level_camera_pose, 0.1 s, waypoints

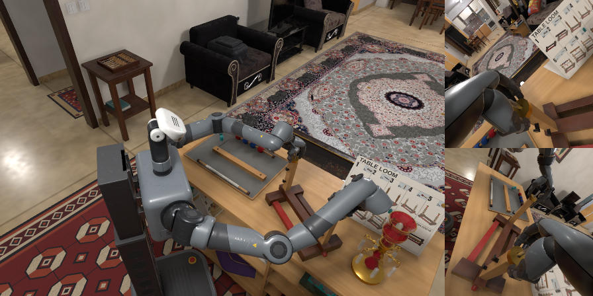R 465 930 687, 0 100 1, -28 -1 96, 36, tips 17 21 124, 26 73 124, 6 73 124, -13 40 67. L 355 928 988, 0 100 0, -80 0 -59, 37, tips 16 -19 123, 26 -73 125, 6 -73 124, -13 -40 66. Base. Camera 1223, 1 66 75, 100 -2 0
R616733422500600501472499596036t500500500i500500500m500500500r500500500 L589732497500600500420500441037t500500500i500500500m500500500r500500500 B500500500

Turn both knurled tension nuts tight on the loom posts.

R616732422500600501463499593020t500509498i500496500m500496500 L588732497500600501426500433024t502485497i500505498m500504499r500500498 B501500500
